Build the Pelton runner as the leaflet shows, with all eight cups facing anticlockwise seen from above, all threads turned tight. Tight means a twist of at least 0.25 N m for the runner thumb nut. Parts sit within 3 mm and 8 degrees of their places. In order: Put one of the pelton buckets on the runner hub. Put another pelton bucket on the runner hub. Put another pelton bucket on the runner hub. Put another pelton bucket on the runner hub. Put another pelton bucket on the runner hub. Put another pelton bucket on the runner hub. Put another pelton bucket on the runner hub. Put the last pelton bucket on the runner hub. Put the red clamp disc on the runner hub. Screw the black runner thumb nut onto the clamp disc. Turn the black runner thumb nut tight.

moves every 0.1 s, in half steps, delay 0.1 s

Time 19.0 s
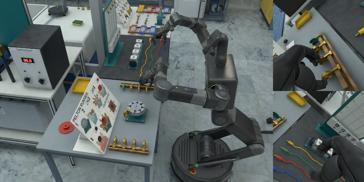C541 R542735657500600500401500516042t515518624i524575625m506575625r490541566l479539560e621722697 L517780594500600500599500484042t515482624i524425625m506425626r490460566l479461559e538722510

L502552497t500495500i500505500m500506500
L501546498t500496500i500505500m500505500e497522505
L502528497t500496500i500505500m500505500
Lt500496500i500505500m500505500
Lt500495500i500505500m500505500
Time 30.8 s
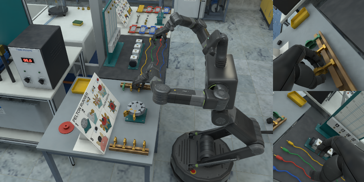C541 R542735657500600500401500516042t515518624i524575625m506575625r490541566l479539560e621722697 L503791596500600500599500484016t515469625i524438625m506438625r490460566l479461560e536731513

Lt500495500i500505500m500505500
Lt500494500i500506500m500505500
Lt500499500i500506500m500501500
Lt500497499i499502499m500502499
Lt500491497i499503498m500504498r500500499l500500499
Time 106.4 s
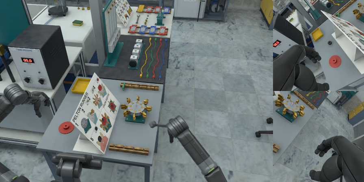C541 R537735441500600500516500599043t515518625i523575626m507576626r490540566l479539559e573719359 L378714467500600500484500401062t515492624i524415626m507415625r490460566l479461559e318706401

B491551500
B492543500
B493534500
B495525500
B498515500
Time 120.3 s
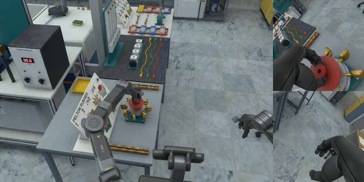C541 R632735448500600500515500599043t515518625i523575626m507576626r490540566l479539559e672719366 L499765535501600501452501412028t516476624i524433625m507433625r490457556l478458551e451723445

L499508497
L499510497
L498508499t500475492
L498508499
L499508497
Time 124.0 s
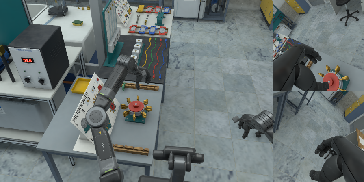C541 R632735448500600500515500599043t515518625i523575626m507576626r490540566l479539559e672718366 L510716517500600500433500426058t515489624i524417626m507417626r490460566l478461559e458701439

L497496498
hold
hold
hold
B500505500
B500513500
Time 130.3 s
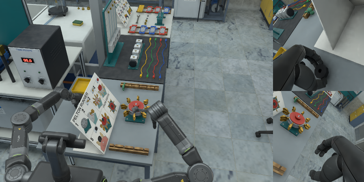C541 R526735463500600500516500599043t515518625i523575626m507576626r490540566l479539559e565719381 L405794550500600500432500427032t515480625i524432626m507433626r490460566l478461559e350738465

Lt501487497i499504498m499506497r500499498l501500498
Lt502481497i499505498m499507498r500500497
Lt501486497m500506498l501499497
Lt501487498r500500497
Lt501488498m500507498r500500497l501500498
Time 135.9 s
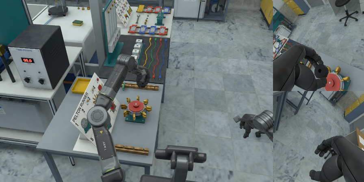C541 R633735449500600500515500599043t515518625i523575626m507576626r490540566l479539559e672718367 L509716518500600500432500427030t515478624i524433626m506434626r490457556l478458551e459701440

hold
hold
hold
hold
hold
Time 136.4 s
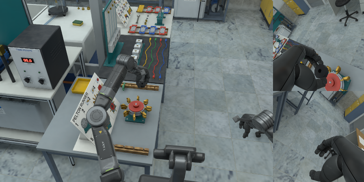C541 R633735449500600500515500599043t515518625i523575626m507576626r490540566l479539559e672719366 L509716518500600500432500427030t515478624i524433626m506434626r490457556l478458551e459701440

L493508503500488500500
L492518509500476500500
L489530514500464500500
L485536516500454500500
L484540518500450500500
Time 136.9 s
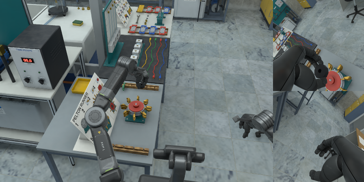C541 R633735449500600500515500599043t515518625i523575626m507576626r490540566l479539559e672718366 L508720520500600500445500417030t515478624i524433626m506434626r490457556l478458551e457702440

L485542519501448498500e495496497
L485542519501448498500
L483542520500448500500
L484544521499446502500t500486497i498507498
L487542520500448500500
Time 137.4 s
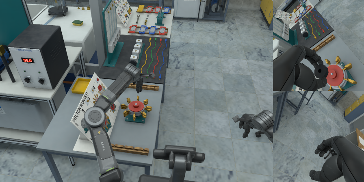C541 R633735449500600500515500599043t515518625i523575626m507576626r490540566l479539559e672718366 L504732526501600500490500400030t515478624i524433626m506434626r490457556l478458551e456702439

L485540519502448501500t500484497i498508498m500508498
L483542520502446501500i499508498m500508497e541502514
L483548520500448500500
L486552517500452500500t501483496
L489566514500460500500
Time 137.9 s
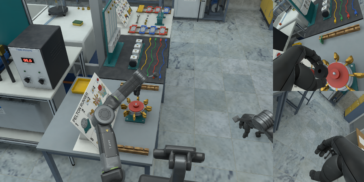C541 R633735449500600500515500599043t515518625i523575626m507576626r490540566l479539559e672718366 L500745532500600500539500408030t514478624i524433625m507434626r490457556l478458551e465703443

L491576511500470500500
L494568506500484500500t502483496
L496548500e503514507
L497524498
L498508496500500500500
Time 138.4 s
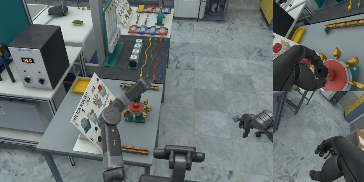C541 R633735449500600500515500599043t515518625i523575626m507576626r490540566l479539559e672718366 L498762535500600500559500419030t514478624i524433625m507434626r490457556l478458551e469711447

hold
L498500499
hold
hold
hold
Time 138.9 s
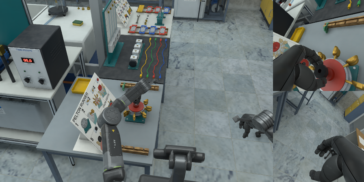C541 R633735449500600500515500599043t515518625i523575626m507576626r490540566l479539559e672718366 L498764535500600500559500419030t514478624i524433625m507434626r490457556l478458551e470711447

L499502497499500502500
L499506497500500504500
L499508497
L498506499
L498506499
L498504499
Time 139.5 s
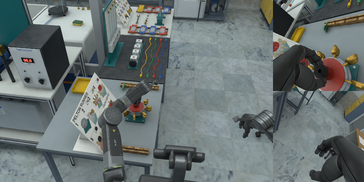C541 R633735449500600500515500599043t515518625i523575626m507576626r490540566l479539559e672718366 L498766535498600499559501419030t514478624i524433625m507434626r490457556l478458551e470712448

L498504499
L497504498
L497506498
L497506498
L497498498
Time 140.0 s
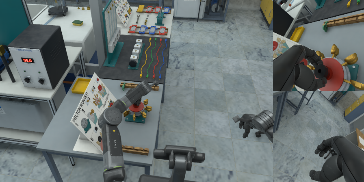C541 R633735449500600500515500599043t515518625i523575626m507576626r490540566l479539559e672718366 L499767535498600500559501419030t514478624i524433625m507434625r490457556l478458551e470713448

hold
hold
hold
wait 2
L498500499500532500500
L498500499500568500500
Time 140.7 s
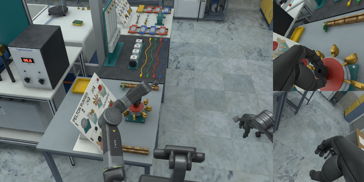C541 R633735449500600500515500599043t515518625i523575626m507576626r490540566l479539559e672718366 L499767535498600499559501419030t514478624i524433625m507434625r490457556l478458551e470712448

L498500499500582500500
L498500499500582500500e439518487
L499500497501582498500
L501500498501582498500
L501500498500584500500
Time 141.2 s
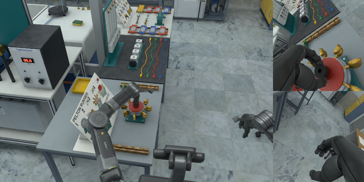C541 R633735449500600500515500599043t515518625i523575626m507576626r490540566l479539559e672718366 L499767535497600501493500400030t515478624i524433625m507434625r490457556l478458551e454716445

L499498497500578500500e492538505
L499496497501548498500
L499494497501516498500
hold
hold
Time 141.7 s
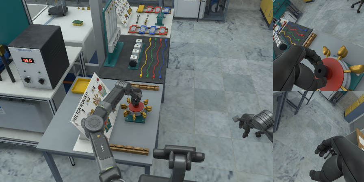C541 R633735449500600500515500599043t515518625i523575626m507576626r490540566l479539559e672718366 L499767535498600502445500417030t515478624i524433625m507434625r490457556l478458551e451723445

L499496497t500487497i499507498m500506498
Lt500495499i500502499m500502499
L499498497t500501500i500499500m500499500
Lt500501500i500499500m500499500
Lt500502500i500498500m500498500
L500498500500498500500t500502500i500498500m500498500
L503500507498480499500t500505500i500493500m500493500r500501501l500501501
L500502514499458497500t500509500i500489500m500488500r500501502l500500503
L483500530501448498500t500508500r500502506l500501504e523484505
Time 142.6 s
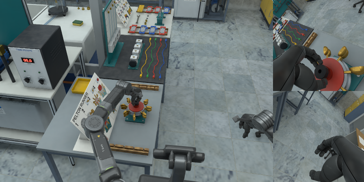C541 R633735449500600500515500599043t515518625i523575626m507576626r490540566l479539559e672718366 L499767536499600501454500411042t515484624i524427626m507427626r490457556l478459551e452722446

L465498544500448500500t500505500r500501504l501503504e540484511
L472496551500448500500m500499500r500503504l501502505
L497500546498448499500r500501505l500500503
L524500530499448497500t501496500l500500503
L543498506501452498500t503496500r500499503
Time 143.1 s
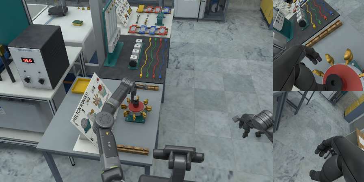C541 R633735449500600500515500599043t515518625i523575626m507576626r490540566l479539559e672718366 L494768547500600500496500400058t512493624i524419625m507419626r491461563l478461558e464721449

L550498477500470500500t509498500
L545500453t511505501
L506504439t508513501
Re499498502 L462502447t502512501e430472476
L439500477t498503500
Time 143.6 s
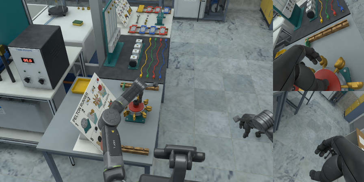C541 R634735449500600500516500599043t515518625i523575626m507576626r490540566l479539559e673718366 L502767540500600500519500402053t520488624i524419625m507420626r491460565l478461559e462714447

L439500511t495499500
L462502540t493495500
L496500554500500500500t495491500
L536500540t499490500
L561500516t503491500
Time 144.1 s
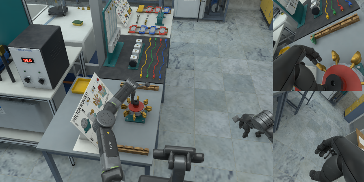C541 R633735449500600500515500599043t515518625i523575626m507576626r490540566l479539559e672718367 L492768547500600500520500402057t510491624i524419625m507420626r491460565l478461559e469719450

L563498483t507495501
L545500455t508503501e483470489
L502502442t507510502e445464482
L462502447t502511501
L437502479t499511501
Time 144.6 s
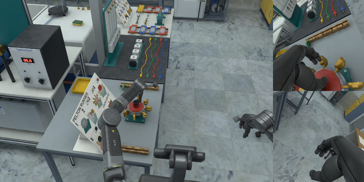C541 R634735449500600500516500599043t515518625i523575626m507576626r490540566l479539559e672718366 L503767542500600501520501402045t519479624i524419625m507420626r491460565l478461559e467715448

L432502509t494508500
L458504540t492500500
L493502555t492493500
L537500543t496491500
L562498518t501490500
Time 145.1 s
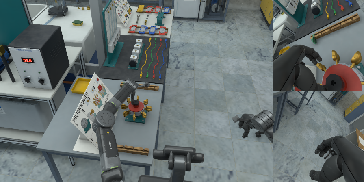C541 R632735449500600500515500599043t515518625i523575626m507576626r490540566l479539559e672718367 L492768547500600500520500402060t509495624i524419625m507420626r491460566l478461559e469720450

L563498483t508493500
L547500452t511501501e479472492
L504502441t510510501e447464483
L462502447t504512501
L437502476t500510501
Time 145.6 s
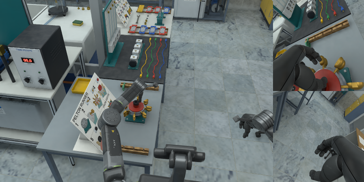C541 R634735449500600500516500599043t515518625i523575626m507576626r490540566l479539559e672718366 L502768540500600501520501402049t520483624i524419625m507420626r491460566l478461559e463714447

L432502509t495506500
L458502540t493500500
L493502555t493493500
L539500544t497491500
L564500519t501490501
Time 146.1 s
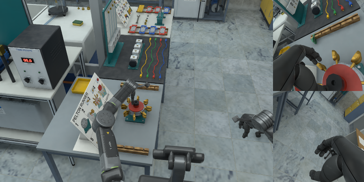C541 R632735449500600500515500599043t515518625i523575626m507576626r490540566l479539559e672718367 L491768545500600500520500402062t512496624i524419625m507420626r491460566l478461559e465718449

L566498483t507493501
L549500453t510501501e481468488
L503502440t508509501
L467500443t503511501
L467502467t501508500
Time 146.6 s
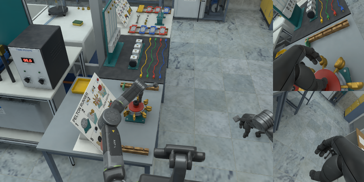C541 R634735449500600500516500599043t515518625i523575626m507576626r490540566l479539559e673718366 L502768540500600501520501402049t520483624i524419625m507420626r491460566l478461559e463713447

L480502490t496507500
Lt496503500
Lt496499500
Lt497497500
hold
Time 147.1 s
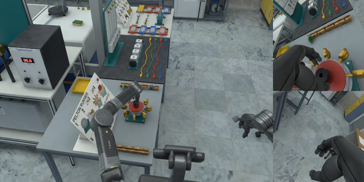C541 R633735449500600500515500599043t515518625i523575626m507576626r490540566l479539559e672718366 L498768538500600500520500402056t516491625i524419625m507420626r491460566l478461559e461713446

L482498498t499497500
L453498503
L464498489
L519498460t500496500
L562498471e524484503
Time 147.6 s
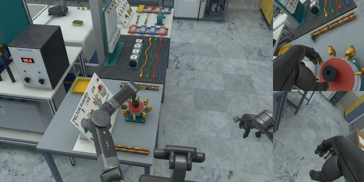C541 R633735449500600500515500599043t515518625i523575626m507576626r490540566l479539559e672718366 L494768536500600500520500402053t515488625i524419625m507420626r491460566l478461559e456713444

L565496532t500499500e578510526
L532498554
L479502525
L437496495
L421494483
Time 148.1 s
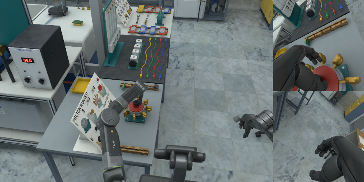C541 R634735449500600500515500599043t515518625i523575626m507576626r490540566l479539559e672718366 L502769541500600499519500402052t516487625i524419625m507420626r491460566l478461559e465715448

L449496472
L515500455t492491499e483476486
L562500473t498497500
L567496533t500499500
L530500553t501501500
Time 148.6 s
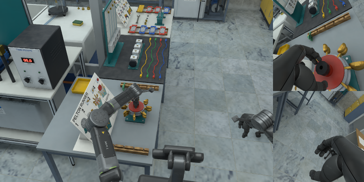C541 R633735449500600500515500599043t515518625i523575626m507576626r490540566l479539559e672718366 L501768535500600501520500402051t514486624i524419625m507420626r491460566l478461559e463713447

L478502524
L435496494
L420494484
L449496472t493495500e456486484
L516498453t493491500e481474485
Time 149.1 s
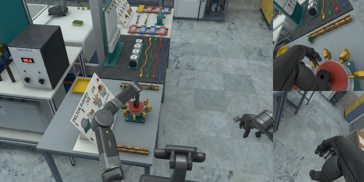C541 R633735449500600500516500599043t515518625i523575626m507576626r490540566l479539559e672718366 L495768539500600500520500402059t520494624i524419625m507420626r491460566l478461559e459715446

L564498474t499497500e524486503
L568498531e576516530
L529498554t501501500
L476500523
L435496494
